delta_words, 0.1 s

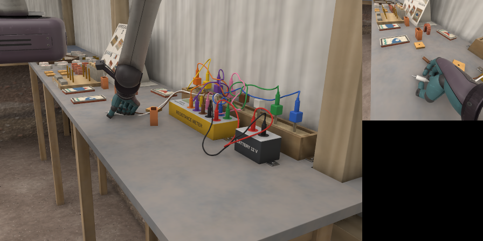R -226 356 1136, -48 87 15, 29 0 96, 10, tips 18 29 106, 18 64 107, 7 44 74, -10 40 66, -21 39 60. Base. Camera 352, 0 31 95, 100 -1 0

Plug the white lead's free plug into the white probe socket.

R down 2 tipaway 0 close 7t499505500i500495500m500500500r500500499l499500499 B500500500
